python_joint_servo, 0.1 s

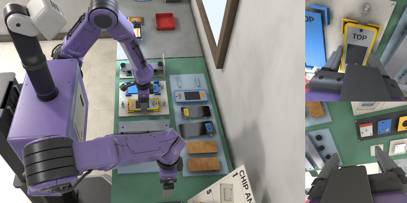R joints 167 23 15 125 -16 -61 50, 404 -216 1002, 0 1 -100, -2 -100 -1, 94. L joints 150 -9 -2 134 37 -20 -25, 359 245 851, 0 0 -100, -3 -100 0, 67. Torso joints 724. Base. Camera 325 -635 1879, 6 65 -76, 100 -9 0
right.servo_j([2.917, 0.399, 0.262, 2.184, -0.274, -1.060, 0.864])
right.gripper.move(0.094)
left.servo_j([2.610, -0.164, -0.039, 2.347, 0.654, -0.350, -0.437])
left.gripper.move(0.067)
torso.move(0.724)
base.move(0.000, 0.000, 0.000)

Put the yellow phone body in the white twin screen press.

left.servo_j([2.607, -0.159, -0.041, 2.347, 0.652, -0.346, -0.442])
left.gripper.move(0.058)
